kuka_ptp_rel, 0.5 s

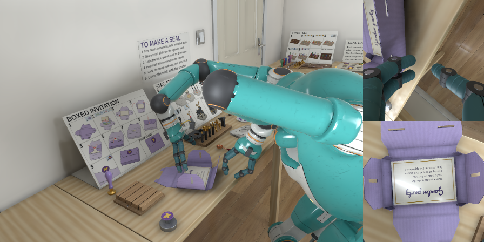R joints 118 58 -90 92 123 -84 -19, 461 -113 85, -40 13 -91, 28 96 2, 126, tips 0 -101 126, 12 102 129, -12 101 129. L joints 139 26 -102 140 62 -76 134, 320 -31 60, 45 -14 -88, -84 25 -47, 22, tips 0 20 145, 12 -19 147, -12 -19 146. Torso joints 369. Base. Camera 503 808 607, -2 -93 -37, -100 5 -7

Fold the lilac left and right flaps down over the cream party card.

R: PTP_REL {A1 -4.73, A2 -2.35, A3 -2.60, A4 -1.47, A5 -3.37, A6 5.19, A7 -2.05}
L: PTP_REL {A1 -0.10, A2 -0.07, A3 -0.08, A4 0.00, A5 -0.12, A6 0.00, A7 0.08}
L: GRIP(21.7)
